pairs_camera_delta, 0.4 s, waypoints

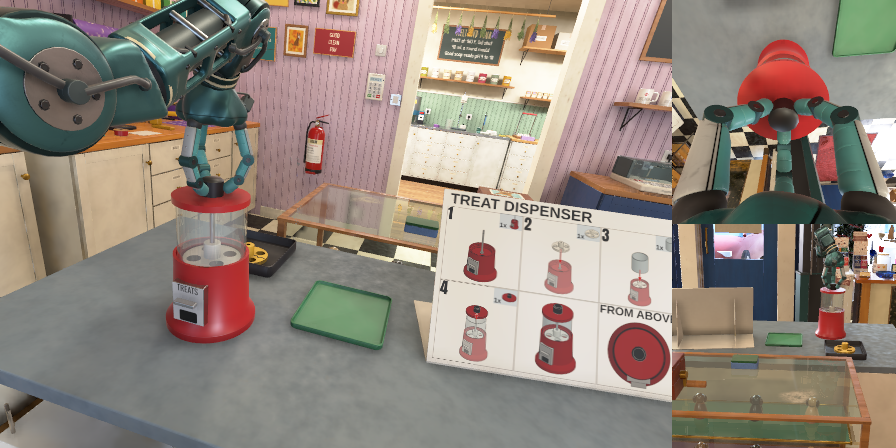R -194 -64 568, -12 93 35, 65 33 -68, 30, tips 0 -24 152, 20 11 152, -20 12 152. Base. Camera 410, 12 -93 -35

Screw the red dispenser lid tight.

position x=-1 y=-2 z=+0 rotation rx=-4.7 ry=+37.7 rz=+14.3 grip=-13 thumb thumb_x=+0 thumb_y=-1 thumb_z=+0 index index_x=+1 index_y=+0 index_z=+0 middle middle_x=-1 middle_y=+0 middle_z=+0 | base forward=+0 left=+0 turn_left=+0.0
